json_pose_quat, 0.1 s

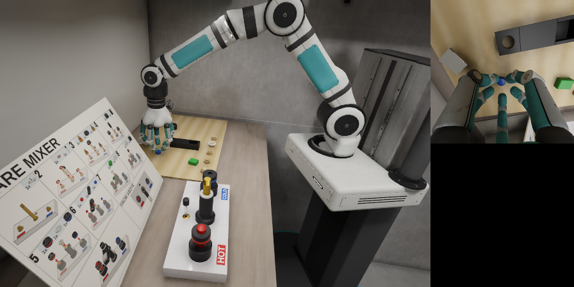R 627 -154 47, 0 0 -100, -15 99 0, 31, tips 0 -24 146, 23 -7 146, 14 19 146, -14 19 147, -23 -8 146. Base. Camera 577 654 501, -17 -86 -48, -99 15 7
{"arm": {"position": [0.627, -0.154, 0.047], "rotation": [0.002, 0.076, -0.997, 0.001], "gripper": 0.031, "thumb": [0.000, -0.024, 0.146], "index": [0.023, -0.007, 0.146], "middle": [0.014, 0.019, 0.146], "ring": [-0.014, 0.019, 0.147], "little": [-0.023, -0.008, 0.146]}, "base": [0.000, 0.000, 0.000]}

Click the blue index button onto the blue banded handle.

{"arm": {"position": [0.628, -0.153, 0.043], "gripper": 0.028, "thumb": [0.000, -0.022, 0.146], "index": [0.021, -0.007, 0.146], "middle": [0.012, 0.017, 0.146], "ring": [-0.013, 0.017, 0.147], "little": [-0.020, -0.007, 0.146]}}
